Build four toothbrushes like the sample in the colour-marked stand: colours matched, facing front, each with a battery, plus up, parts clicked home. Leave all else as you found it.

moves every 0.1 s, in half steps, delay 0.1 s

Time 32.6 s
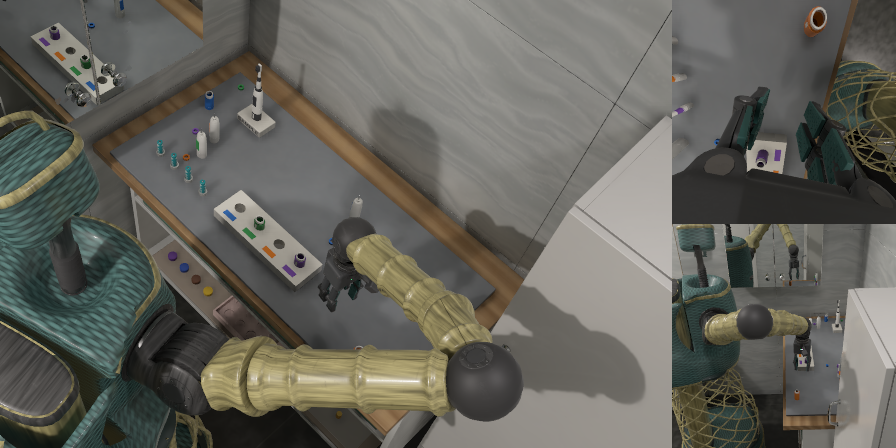C555 R553885465499600501417500445046e592768367

R507502487499518498500
R507502487499518498500
R508504489500516500500
R508504489500516500500
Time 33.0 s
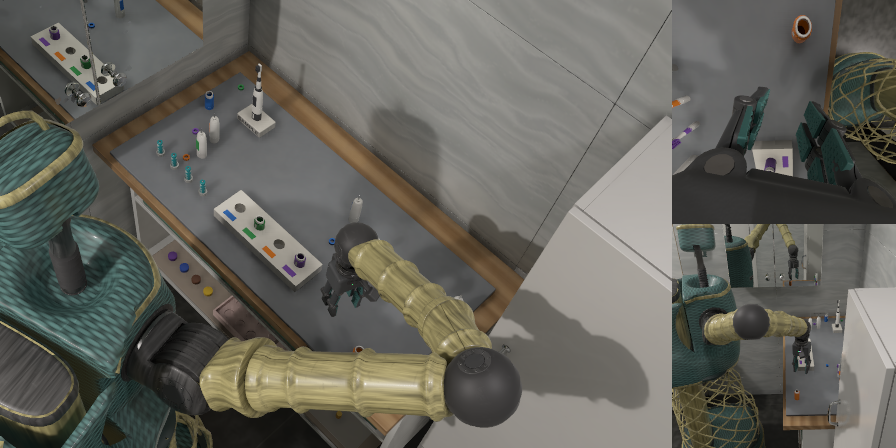C555 R555886462500600500410500457046e591768365

R507502487500518500500
R505504488498518501500e481468503
R504504491500516500500e453414535
R507502487499520498500e427378560
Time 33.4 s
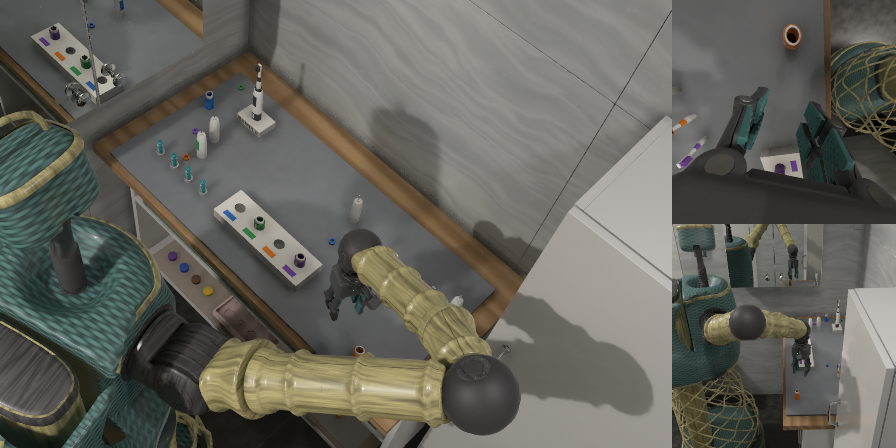C555 R557887459499600500405500469046e589766363

R507502483500524500500e424388562
R510504479500526500500e438420545
R513506478500526500500e454446533
R514506479500526500500e465460525
